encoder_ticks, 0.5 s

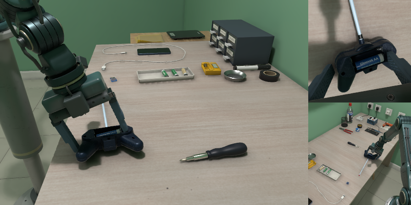R joints 54 55 93 -14 20 -147, 379 -407 789, 30 -3 -95, 94 16 29, 96. Camera 457 -807 1096, 8 86 -51, 100 -9 -1
2660,2676,3101,1889,2273,379,96

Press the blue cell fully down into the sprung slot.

2627,2637,3079,1939,2362,399,96
